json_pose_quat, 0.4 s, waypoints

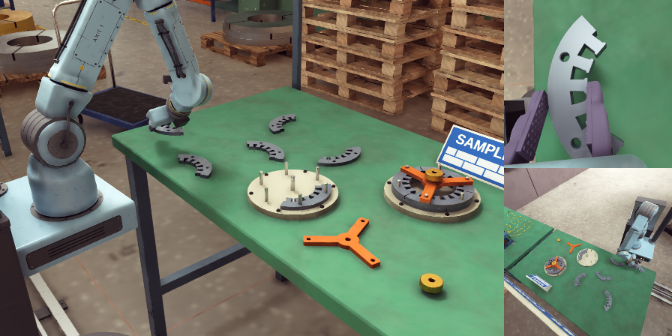R 402 70 71, 1 73 -68, 100 -1 0, 38. Base. Camera -343 -1117 636, 59 66 -46, 74 -68 -2
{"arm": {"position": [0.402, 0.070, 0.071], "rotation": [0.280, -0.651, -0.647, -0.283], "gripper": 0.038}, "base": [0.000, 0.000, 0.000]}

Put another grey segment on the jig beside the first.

{"arm": {"position": [0.404, -0.077, 0.078], "rotation": [0.250, -0.715, -0.573, -0.312], "gripper": 0.027}}
